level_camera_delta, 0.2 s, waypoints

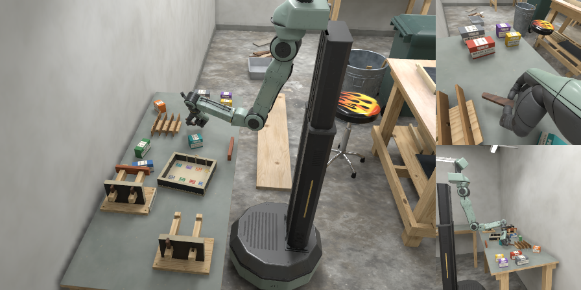R -148 1195 1698, -44 89 13, 78 31 54, 6, tips 22 37 129, 24 73 130, 8 53 80, -13 51 71. Base. Camera 1237, 0 62 78, 100 0 0

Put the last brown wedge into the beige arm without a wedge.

R490487460502478498497t500503499i500497499m500500500r500500500 B500500500
